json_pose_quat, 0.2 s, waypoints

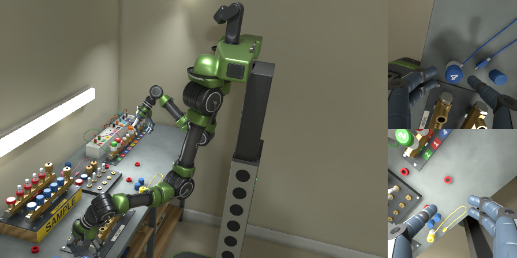R 480 -219 223, 0 0 -100, -65 -76 0, 50, tips 0 -34 146, 12 33 146, -12 33 147. L 383 592 84, 0 0 -100, 97 24 0, 50, tips 0 34 146, 12 -33 147, -12 -33 146. Base. Camera -169 1537 1119, 18 -89 -41, -96 -25 10
{"right": {"position": [0.480, -0.219, 0.223], "rotation": [0.002, 0.939, -0.345, 0.000], "gripper": 0.050, "thumb": [0.000, -0.034, 0.146], "index": [0.012, 0.033, 0.146], "middle": [-0.012, 0.033, 0.147]}, "left": {"position": [0.383, 0.592, 0.084], "rotation": [0.002, -0.617, -0.787, 0.000], "gripper": 0.050, "thumb": [0.000, 0.034, 0.146], "index": [0.012, -0.033, 0.147], "middle": [-0.012, -0.033, 0.146]}, "base": [0.000, 0.000, 0.000]}

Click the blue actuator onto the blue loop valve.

{"right": {"thumb": [0.000, -0.033, 0.146], "index": [0.012, 0.032, 0.146]}, "left": {"position": [0.388, 0.585, 0.069], "rotation": [-0.004, -0.664, -0.748, 0.000], "middle": [-0.012, -0.033, 0.147]}}
